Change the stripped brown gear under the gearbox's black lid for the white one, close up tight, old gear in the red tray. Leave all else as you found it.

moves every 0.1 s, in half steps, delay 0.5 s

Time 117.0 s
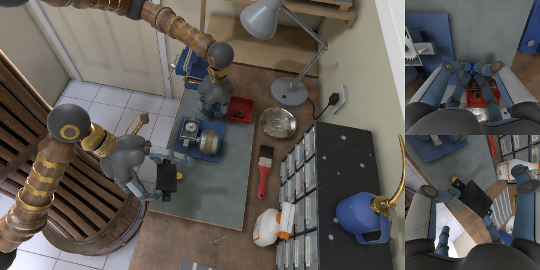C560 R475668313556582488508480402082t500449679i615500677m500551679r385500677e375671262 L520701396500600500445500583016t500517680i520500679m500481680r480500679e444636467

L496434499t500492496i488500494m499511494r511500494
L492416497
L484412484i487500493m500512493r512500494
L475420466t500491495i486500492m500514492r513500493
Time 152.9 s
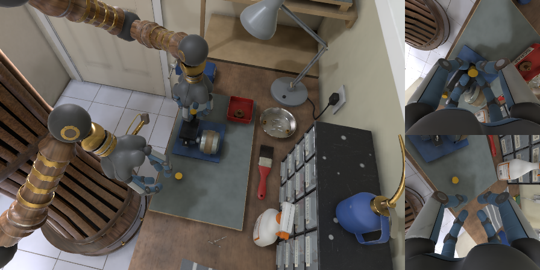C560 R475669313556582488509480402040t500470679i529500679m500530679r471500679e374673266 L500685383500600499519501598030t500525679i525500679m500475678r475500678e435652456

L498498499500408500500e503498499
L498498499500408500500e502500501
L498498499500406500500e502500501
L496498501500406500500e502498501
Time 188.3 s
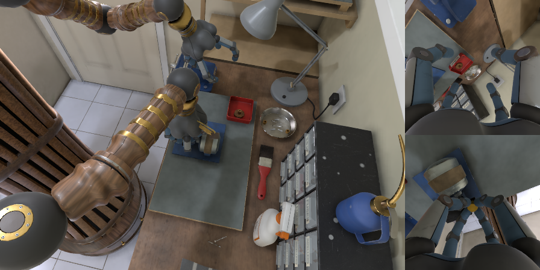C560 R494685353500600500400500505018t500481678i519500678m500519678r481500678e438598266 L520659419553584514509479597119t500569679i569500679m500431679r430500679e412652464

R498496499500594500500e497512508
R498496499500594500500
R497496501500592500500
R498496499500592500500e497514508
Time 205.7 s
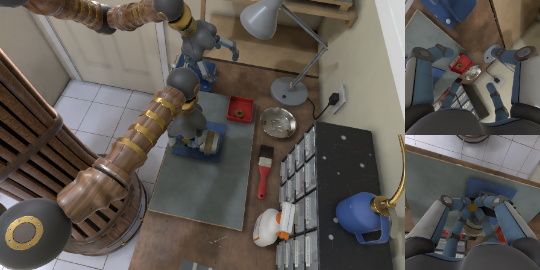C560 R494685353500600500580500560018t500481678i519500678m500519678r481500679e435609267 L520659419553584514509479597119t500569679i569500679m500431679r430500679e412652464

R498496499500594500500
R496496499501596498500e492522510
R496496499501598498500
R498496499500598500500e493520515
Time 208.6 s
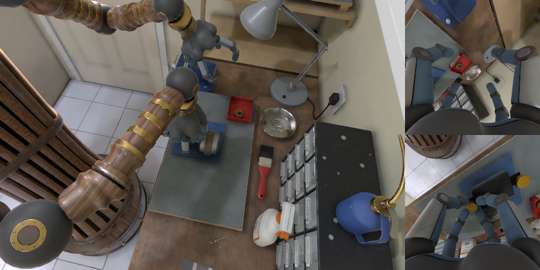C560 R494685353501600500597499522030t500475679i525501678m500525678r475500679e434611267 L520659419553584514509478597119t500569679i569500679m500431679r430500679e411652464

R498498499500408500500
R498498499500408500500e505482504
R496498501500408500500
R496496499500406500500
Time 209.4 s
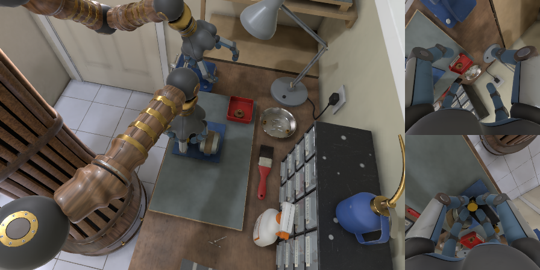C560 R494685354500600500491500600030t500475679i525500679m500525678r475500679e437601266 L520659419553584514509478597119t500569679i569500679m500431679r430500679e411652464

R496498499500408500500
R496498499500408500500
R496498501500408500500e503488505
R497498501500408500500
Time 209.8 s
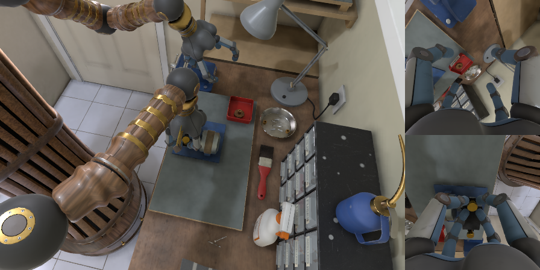C560 R494685353500600500427500568030t500475679i525500679m500525678r475500679e438598266 L520659419553584514509479597119t500569679i569500679m500431679r430500679e411652464

R498498499500406500500
R496498499500406500500e501490503
R496498499500410500500e504478506
R496498499500438500500e506478508
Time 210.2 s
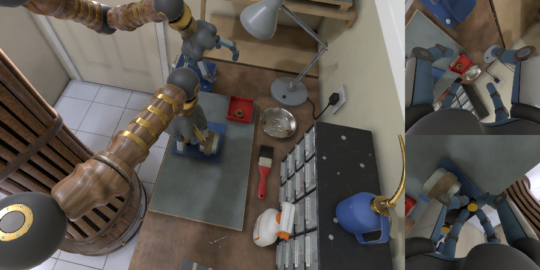C560 R494685353500600500400500503030t500475679i525500679m500525678r475500678e439595267 L520659419553584514509478597119t500569679i569500679m500431679r430500679e411652464

R496498499500474500500
hold
hold
R498498499t500501500i498500500
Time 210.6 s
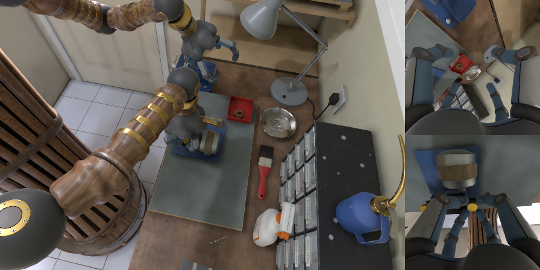C560 R494685353500600500423500436030t500475679i525500679m500525678r475500678e440592267 L520659419553584514509478597119t500569679i569500679m500431679r430500679e411652464

R498498499501502498500t500505500i495500500m500496501r504500501
R498498499i494500500
R498498499500502500500t500505500i494500500m500495500r505500500
R496500499500508500500t500505500i494500500m500494500r506500500
R496500499500514500500t500501499i498500499m500498499r503500499
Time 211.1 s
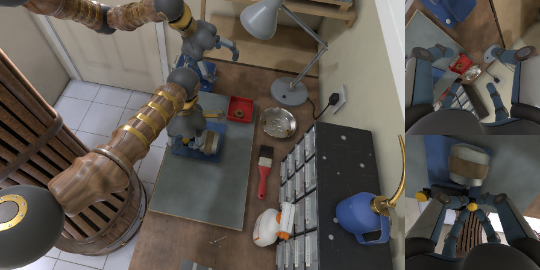C560 R494685353500600500431500428030t500475679i525500679m500525678r475500678e440590267 L520659419553584514509479597119t500569679i569500679m500431679r430500679e411652464

R496500499500530500500t500508495i487501492m500488493r512500493
R496500499500550500500t500515490i477501485m499477486r523500486e500506506
R498498499500570500500t500520487i470502480m499471481r529499481
R498498499500586500500t500519488i471502481m498472482
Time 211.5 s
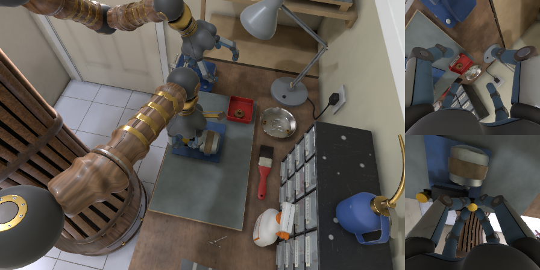C560 R494685353500600500428500430022t500480680i520499680m500521680r479500680e440591267 L520659419553584514509479597119t500569679i569500679m500431679r430500679e411652464

R496496499500592500500t500518489
R496496499501592498500i472502482r527498483
R496496499499594497500
R498496499498594499500e499510508
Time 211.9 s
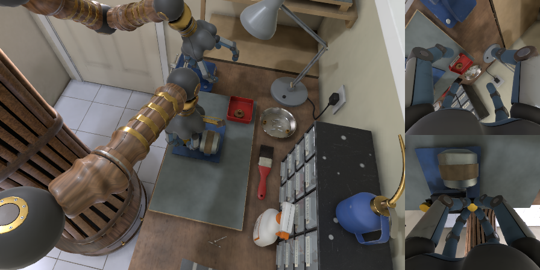C560 R494685353500600500408500461019t500481678i519499678m501520678r481501678e440592267 L520659419553584514509478597119t500569679i569500679m500431679r430500679e411652464

R498496499500592500500
R498496499500592500500e498510506
R498496499500594500500
R498496499500594500500e499510508
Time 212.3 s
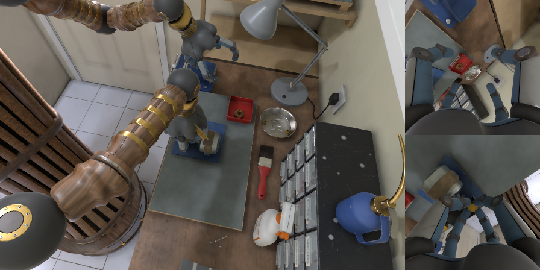C560 R494685353500600500405500531018t500482678i519499678m501520678r481501678e439596266 L520659419553584514509479597119t500569679i569500679m500431679r430500679e411652464

R498496499500592500500
R498496499500592500500i472503482m497472483r527497483
R498496499498594499500e497512508
R498496499498594499500
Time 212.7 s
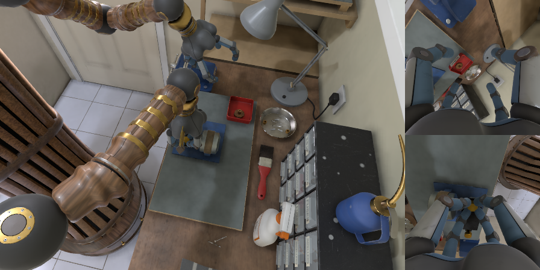C560 R494685353500600500450500586018t500482678i519499678m501520678r481501678e438599266 L520659419553584514509478597119t500569679i569500679m500431679r430500679e411652464

R498496499501594498500e499514508
R498496499501592498500
R499496497500592500500e499514510
R499496497500594500500
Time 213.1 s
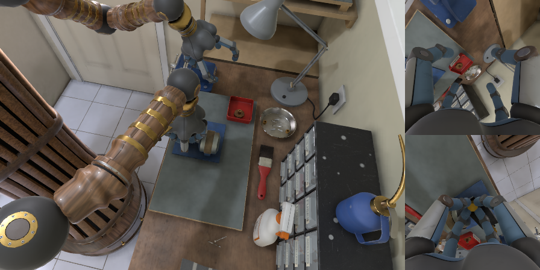C560 R494685353500600500520500598018t500482678i519499678m501519678r481500678e437602266 L520659419553584514509479597119t500569679i569500679m500431679r430500679e411652464

R498496499500594500500i472504482m496473483
R499496497500594500500e497516509
R499496497500594500500
R499496497498592499500e496516511
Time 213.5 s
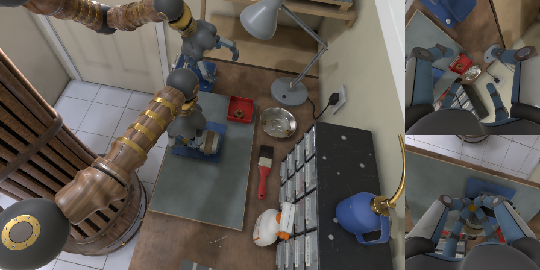C560 R494685353500600500579500561018t500481678i519499678m501519678r481500678e436606267 L520659419553584514509478597119t500569679i569500679m500431679r430500679e411652464

R499496497498592499500
R499496497500594500500e494518511
R498496499500596500500i472506482r527496483
R498496499498598499500e494518513
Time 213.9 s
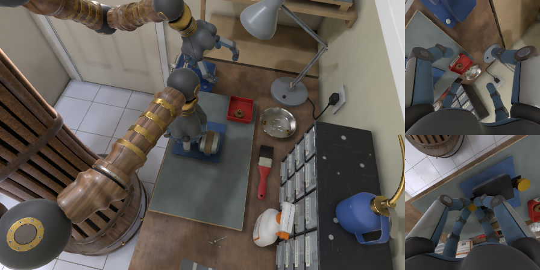C560 R494685354500600501600500492018t500481678i519498678m501519678r481500678e435610267 L520659419553584514509479597119t500569679i569500679m500431679r430500679e412652464

R498496499499598497500i472509482m492473483r527492483
R498496499499598497500e494520513
R497496497500572500500t501518490i474514483m488474483r527486483
R497496497500532500500t501518490i474515483m486474483r527484483
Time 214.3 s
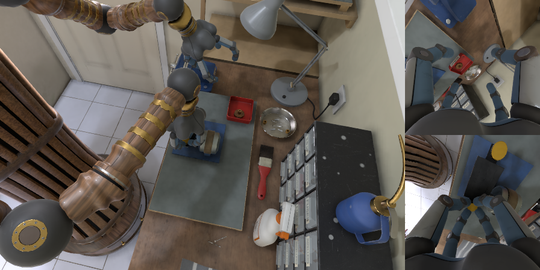C560 R494685354499600500570501428018t500481678i518496678m503519678r481503678e433615269 L520659419553584514509478597119t500569679i569500679m500431679r430500679e411652464

Rt501518490i474517483m485474483r527483483
Rt501518490r527482482
Rt501517490i474515483m487474483r527484482
Rt500508495i488504493m496488493r514495492
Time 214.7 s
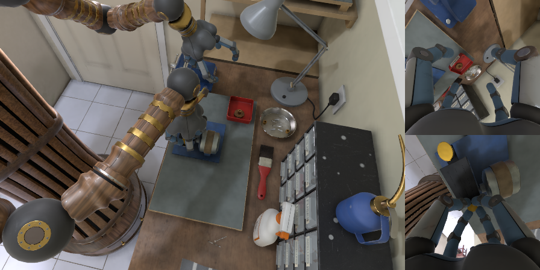C560 R494685354500600500510500401017t500482678i517493678m506518678r481506678e431620270 L520659419553584514509479597119t500569679i569500679m500431679r430500679e412652464

Rt500500499i500500499m501500500r500501500
R496496499498504499500t500499500i501500500m500501500r499500500
Rt500499500i501501500m499502500r498500500
R496498499500500500500t500499500i502502500m499502500r498499500
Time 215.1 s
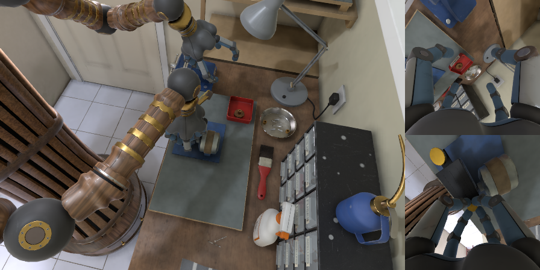C560 R494685354500600500507500400017t500482678i517494678m506518678r481506678e431620270 L520659419553584514509479597119t500569679i569500679m500431679r430500679e412652464

R496498499t500498500i503502500m499503500r497499500
Rt500493500i509504500m497507500r494497500
Rt500492499i508505500m495506500r494496500
R496486499t500496500i506505501m495505501r496495500
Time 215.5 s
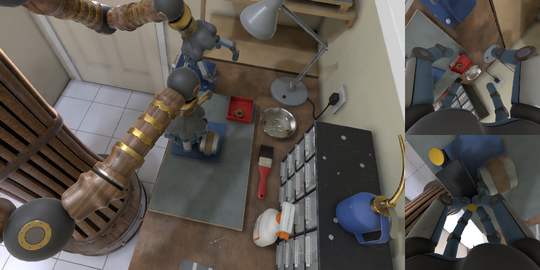C560 R494685353500600500506500400021t500479678i519492678m507520678r479507679e431620270 L520659419553584514509478597119t500569679i569500679m500431679r430500679e412652464

R496470499i502503501
R498454499
R497444501i500501500m499501500e513470500
R496456501
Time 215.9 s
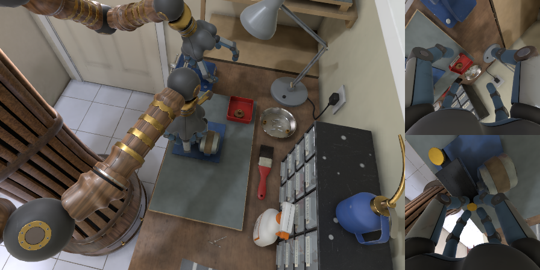C560 R494685353500600500506500400032t500473678i526496678m504525678r474504678e431620270 L520659419553584514509478597119t500569679i569500679m500431679r430500679e412652464

R496480499r499499500
hold
hold
R496494499501498498500t500499500i501500500m500501500r499500500
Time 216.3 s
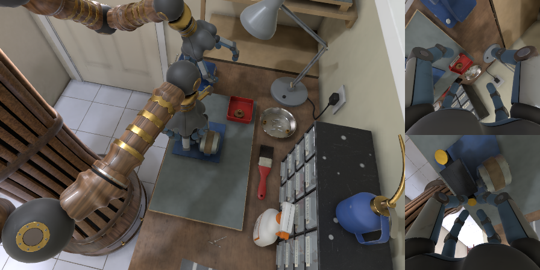C560 R494676353500600500506500400035t500472678i528499679m501527679r473501678e433616269 L520659419553584514509479597119t500569679i569500679m500431679r430500679e411652464

R492470491502496494500t500493500i507500500m500507500r493500500
R487444481501490490500t500488500i512500500m500512500r488500500
R475444460503478480500t500484500i517500500m500517500r484500500
R463458441504470470500t500483500i518500500m500518500r482500500e468506401
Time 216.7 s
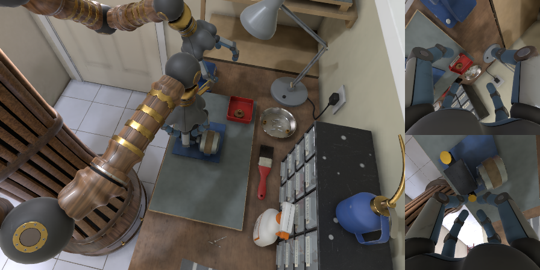C560 R494674353500600500506500400036t500472679i528500679m500528679r472500678e433615269 L520659419553584514509479597119t500569679i569500679m500431679r430500679e411652464

R453470427502464463500t500482500i519500500m500519500r481500500e453510383
R448478421499460460500t500482500i519500500m500519500r481500500e433536387
R450484422495460458500t500482500i519500500m500519500r481500500e417554396
R453484425492462460500t500487500i515500500m500515500r485500500e414536399
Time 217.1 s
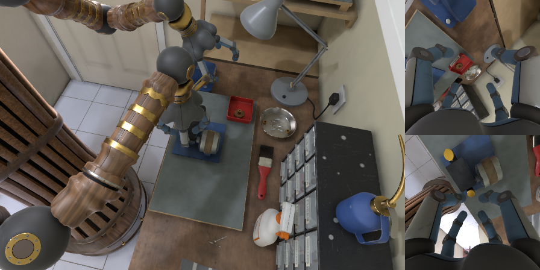C560 R492664349509600502515500401058t500461679i538500679m500538678r462500678e431614260 L520659420553584513509479597119t500569679i569500679m500431679r430500679e411652464

R458486437491468463500t500492500e424512411
R469490454492478472500e444502435
R482496473494488485500
R493498489497496495500
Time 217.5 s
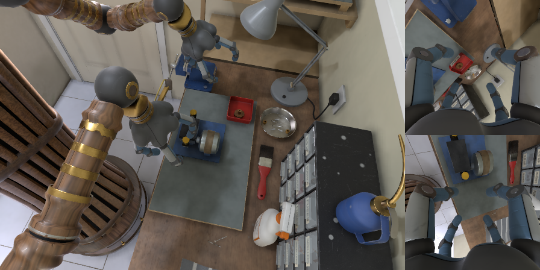C560 R483659332539592509543491410103t500438679i561500679m500561679r440500678e416622234 L520659419553584514509479597119t500569679i569500679m500431679r430500679e411652464

hold
hold
R496498499
hold
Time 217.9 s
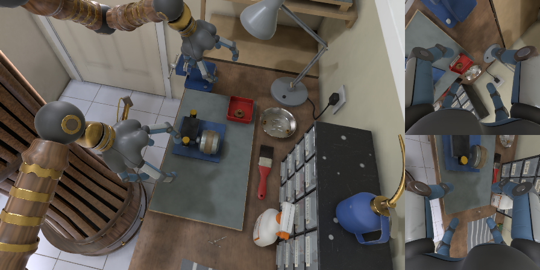C560 R477656322556582513555475420119t500430679i569500679m500569679r431500678e403624218 L520659419553584514509479597119t500569679i569500679m500431679r430500679e411652464

hold
R497498497
hold
R496498499
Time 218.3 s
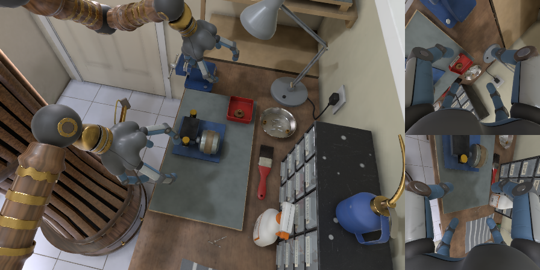C560 R477656321556582513555475420120t500430679i570500679m500570679r431500678e402624218 L520659419553584514509479597119t500569679i569500679m500431679r430500679e412652464

hold
hold
hold
hold
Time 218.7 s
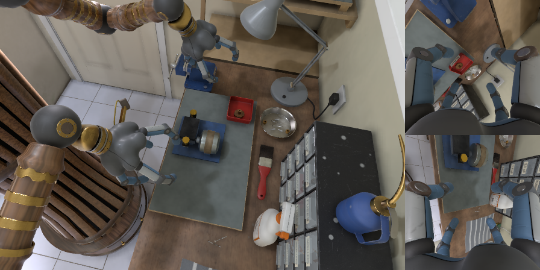C560 R477656321556582513555475420120t500430679i570500679m500570679r431500678e402623217 L520659419553584514509478597119t500569679i569500679m500431679r430500679e412652464

hold
hold
hold
hold
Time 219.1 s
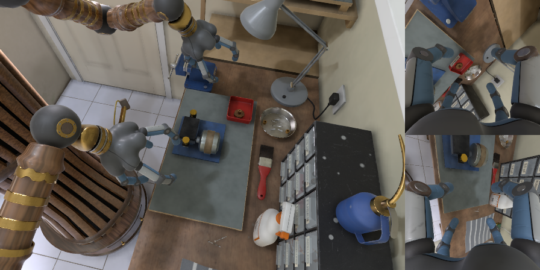C560 R477656321556582513555475420120t500430679i570500679m500570679r431500678e402623217 L520659419553584514509479597119t500569679i569500679m500431679r430500679e412652464

hold
hold
hold
hold
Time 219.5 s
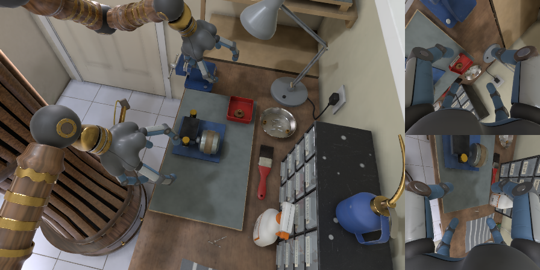C560 R477656321556582513555475420120t500430679i570500679m500570679r431500678e402624217 L520659419553584514509478597119t500569679i569500679m500431679r430500679e412652464

done
